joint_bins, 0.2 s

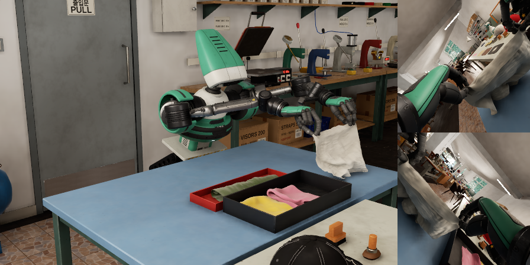R joints 120 40 -88 93 39 -51 54, 751 -99 168, 60 0 -80, 77 27 57, 0, tips 16 43 122, 23 57 124, 6 56 124, -10 43 56, -22 42 51. L joints 130 44 -100 93 45 -41 54, 754 126 171, 60 -1 -80, -76 31 -57, 0, tips 16 -43 122, 23 -57 124, 6 -56 124, -10 -43 56, -22 -42 51. Torso joints 98. Base. Camera 1668 -1438 555, -73 64 -23, 66 75 -1

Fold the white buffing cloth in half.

125 135 129 142 128 121 133 0 128 128 128 128 128 128 128 128 128 128 128 128 128 128 128 127 135 128 141 129 121 130 0 128 128 128 128 128 128 128 128 128 128 128 128 128 128 128 128 128 128 128
